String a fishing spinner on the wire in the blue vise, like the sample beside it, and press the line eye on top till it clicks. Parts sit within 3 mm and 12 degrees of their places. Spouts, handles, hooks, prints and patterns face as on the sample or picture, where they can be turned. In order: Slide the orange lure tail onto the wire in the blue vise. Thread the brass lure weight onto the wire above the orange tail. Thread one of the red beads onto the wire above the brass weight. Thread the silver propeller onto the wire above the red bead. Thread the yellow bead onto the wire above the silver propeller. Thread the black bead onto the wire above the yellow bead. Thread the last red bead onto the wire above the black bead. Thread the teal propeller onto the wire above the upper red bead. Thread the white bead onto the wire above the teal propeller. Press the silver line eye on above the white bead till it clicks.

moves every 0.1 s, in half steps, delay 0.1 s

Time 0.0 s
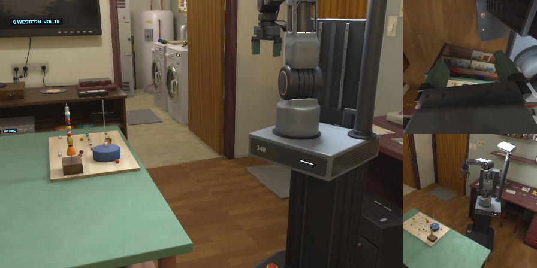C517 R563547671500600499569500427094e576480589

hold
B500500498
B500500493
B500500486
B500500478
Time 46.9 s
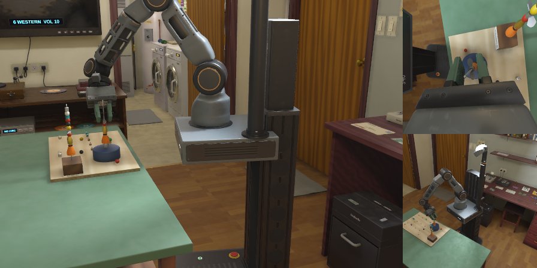C517 R418591588523574437406500466027e464492614

R498498506
R494496514
R487488534500498500500
R479484554500496500500
R466490571500494500500
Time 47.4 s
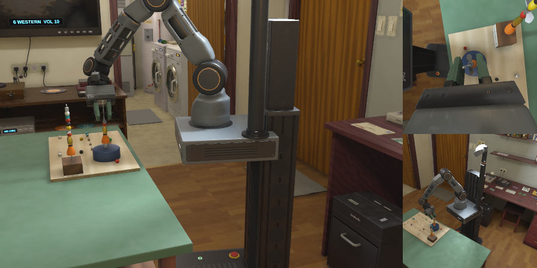C517 R416590592523574437406500465027e464493616

R456504581500492500500
R446520581500492500500
R442534575500492500500
R440540571502492500500
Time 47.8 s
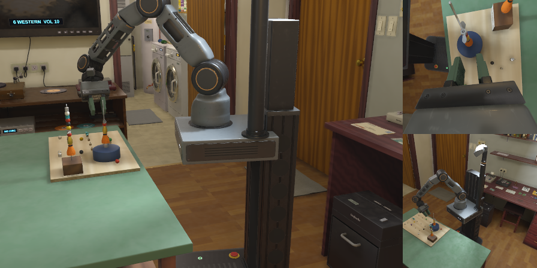C517 R407590608526574438408500460027e457499623

R438542571502494500500
R438542571500494500500
R440544571500492500500
R442546567500492500500
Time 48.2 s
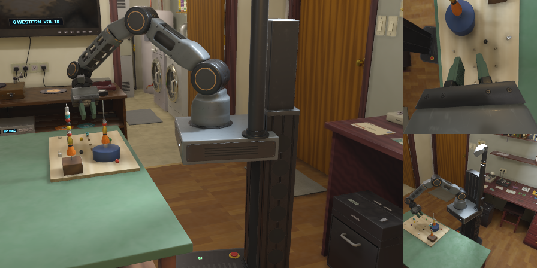C517 R394599624530574440410500456027e445514631

R449546561500494500500
R465548541500494500500
R481546522
R492532506502498502500
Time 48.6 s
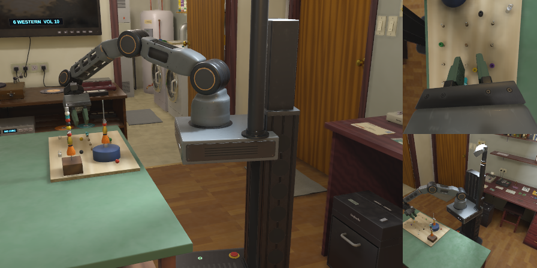C517 R384609636534574441413500451027e438534638

R496516502
hold
R500502500
hold
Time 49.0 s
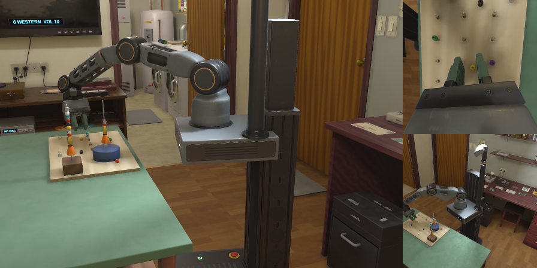C517 R382613637534574442413500450027e436539638

hold
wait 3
R500506500
R500512500
R500524500
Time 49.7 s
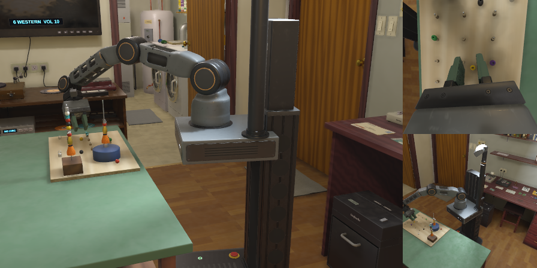C517 R383614637533575442413500450027e436539638

R500534498
R500536498
R500530500
R500520500
